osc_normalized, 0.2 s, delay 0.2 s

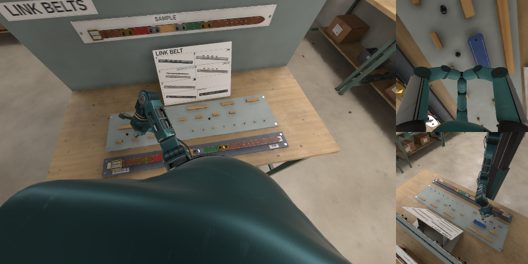R 358 395 49, 12 16 -98, 91 -40 4, 7, tips 0 -13 136, 10 6 136, -10 6 136. Base. Head 19 62. Camera 91 21 743, 44 15 -89, 33 -95 0

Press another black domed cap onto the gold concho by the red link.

[-0.238, -0.156, -0.009, -0.070, 0.071, -0.173, 1.00, 0.000, 0.000, 0.000, 0.000, 0.000, 0.000, 0.000, 0.000, 0.000, 0.000, 0.000, 0.000, 0.000, 0.000]
